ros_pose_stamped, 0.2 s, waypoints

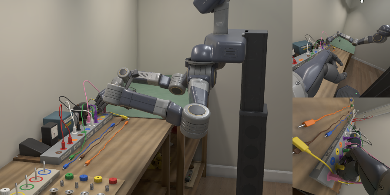R 678 -264 52, 57 0 -82, 0 100 0, 10, tips 13 30 124, 15 65 125, 7 44 70, -10 41 63, -22 40 57. L 306 242 241, -56 -60 -56, -64 75 -17, 14, tips 15 -26 124, 15 -67 125, 7 -44 74, -10 -40 66, -21 -39 59. Base. Camera -114 1883 681, 24 -94 -24, -97 -24 0
right_pose: {position: {x: 0.6779, y: -0.2643, z: 0.0516}, orientation: {x: -0.001, y: 0.954, z: 0.002, w: 0.300}}
right_gripper: {position: 0.0098}
right_thumb: {thumb_x: 0.0134, thumb_y: 0.0299, thumb_z: 0.1242}
right_index: {index_x: 0.0153, index_y: 0.0653, index_z: 0.1254}
right_middle: {middle_x: 0.0067, middle_y: 0.0439, middle_z: 0.0702}
right_ring: {ring_x: -0.0099, ring_y: 0.0406, ring_z: 0.0629}
right_little: {little_x: -0.0215, little_y: 0.0398, little_z: 0.0569}
left_pose: {position: {x: 0.3059, y: 0.2421, z: 0.2411}, orientation: {x: 0.266, y: -0.843, z: 0.229, w: 0.407}}
left_gripper: {position: 0.0140}
left_thumb: {thumb_x: 0.0154, thumb_y: -0.0263, thumb_z: 0.1244}
left_index: {index_x: 0.0154, index_y: -0.0670, index_z: 0.1251}
left_middle: {middle_x: 0.0067, middle_y: -0.0436, middle_z: 0.0741}
left_ring: {ring_x: -0.0098, ring_y: -0.0398, ring_z: 0.0661}
left_little: {little_x: -0.0212, little_y: -0.0393, little_z: 0.0594}
base: {forward: 0.0000, left: 0.0000, turn_left: 0.000}

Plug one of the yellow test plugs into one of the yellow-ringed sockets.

right_pose: {position: {x: 0.6551, y: -0.2642, z: 0.0966}, orientation: {x: 0.000, y: 0.953, z: -0.002, w: 0.304}}
right_gripper: {position: 0.0205}
right_thumb: {thumb_x: 0.0174, thumb_y: 0.0199, thumb_z: 0.1251}
right_index: {index_x: 0.0153, index_y: 0.0668, index_z: 0.1255}
right_middle: {middle_x: 0.0057, middle_y: 0.0439, middle_z: 0.0734}
right_ring: {ring_x: -0.0099, ring_y: 0.0406, ring_z: 0.0659}
right_little: {little_x: -0.0215, little_y: 0.0398, little_z: 0.0589}
left_pose: {position: {x: 0.3048, y: 0.2420, z: 0.2415}, orientation: {x: 0.266, y: -0.843, z: 0.229, w: 0.407}}
left_gripper: {position: 0.0134}
left_thumb: {thumb_x: 0.0155, thumb_y: -0.0269, thumb_z: 0.1243}
left_index: {index_x: 0.0153, index_y: -0.0672, index_z: 0.1251}
left_middle: {middle_x: 0.0066, middle_y: -0.0439, middle_z: 0.0735}
left_ring: {ring_x: -0.0099, ring_y: -0.0399, ring_z: 0.0656}
left_little: {little_x: -0.0206, little_y: -0.0393, little_z: 0.0586}
base: {forward: 0.0001, left: 0.0003, turn_left: 0.000}
